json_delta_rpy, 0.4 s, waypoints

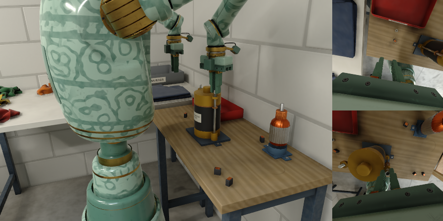R 374 -67 990, 0 -1 -100, 33 -94 1, 12. L 343 257 1013, -1 0 -100, -3 -100 0, 23. Base. Camera -77 -857 1243, 29 89 -34, 94 -33 -4

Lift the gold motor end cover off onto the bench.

{"right": {"position": {"x": -4.1, "y": -7.6, "z": 23.7}, "rotation": {"roll": 0.0, "pitch": -0.2, "yaw": -0.3}, "grip": 0.00}, "left": {"position": {"x": 7.0, "y": -53.8, "z": 1.3}, "grip": 0.28}, "base": {"forward": 0.1, "left": 0.0, "turn_left": 0.0}}
